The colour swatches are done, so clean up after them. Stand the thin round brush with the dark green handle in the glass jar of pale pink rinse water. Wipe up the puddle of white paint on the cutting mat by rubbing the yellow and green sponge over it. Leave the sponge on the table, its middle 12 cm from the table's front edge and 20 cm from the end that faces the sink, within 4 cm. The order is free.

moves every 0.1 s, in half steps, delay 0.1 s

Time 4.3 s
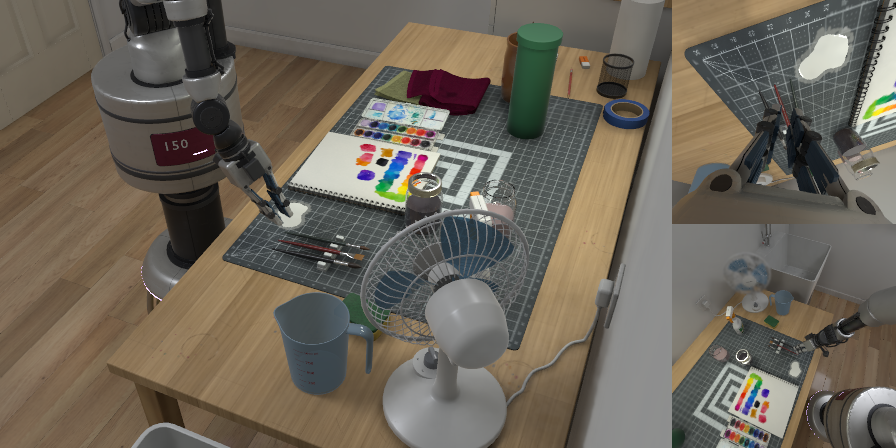C540 R464736543540591491569476568016e425600572

R543538515476448525500
R539532512479456522500
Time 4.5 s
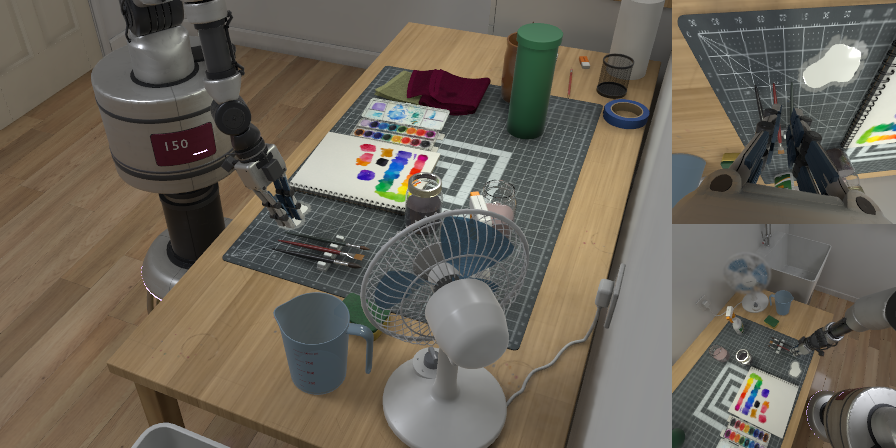C540 R468740545533594490556489582016e431603574

R527524507486468516500
R516516504490480511500
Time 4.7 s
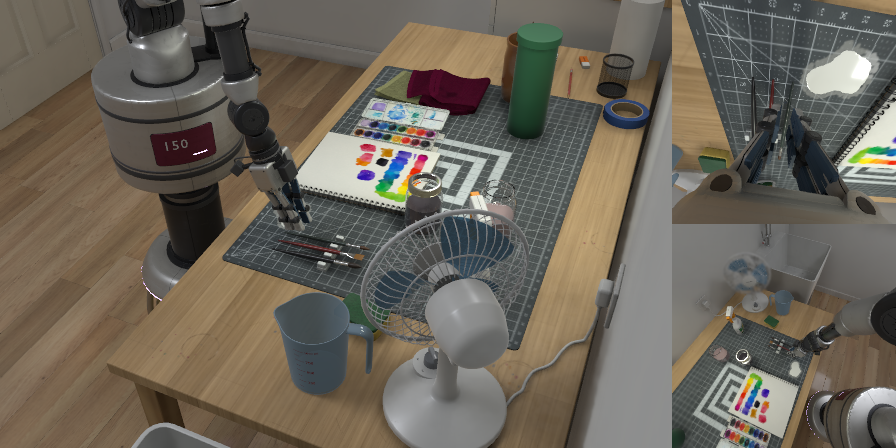C540 R471743546529595488546497589016e436605575

R506508500495490505500
hold
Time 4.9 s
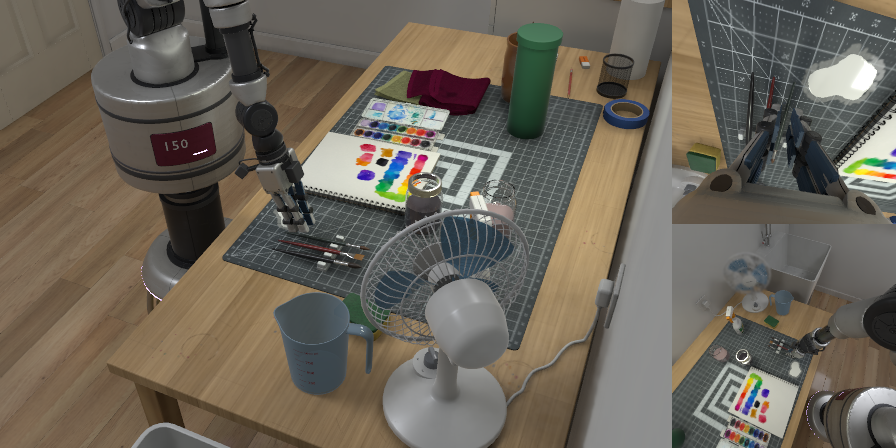C540 R472744546527596487542500591016e437606576

R500500500
hold
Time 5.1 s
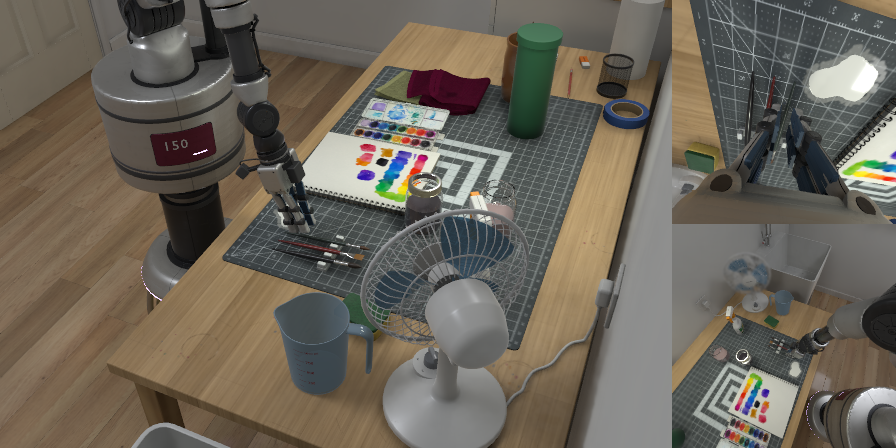C540 R472744546527596487542500591016e437606576

hold
R502496499
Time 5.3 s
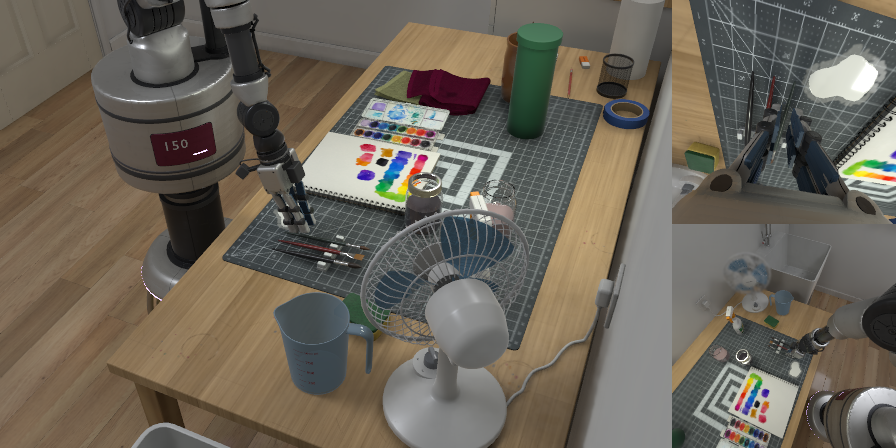C540 R472744546527596487542500591016e437606576

R504494499
R510494497499500498500
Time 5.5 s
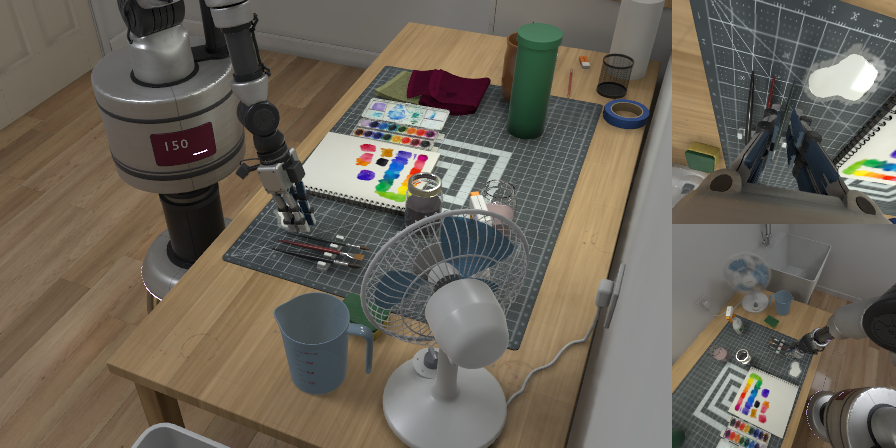C540 R473743546527595487542500591016e437605576

R512496497
R510500497
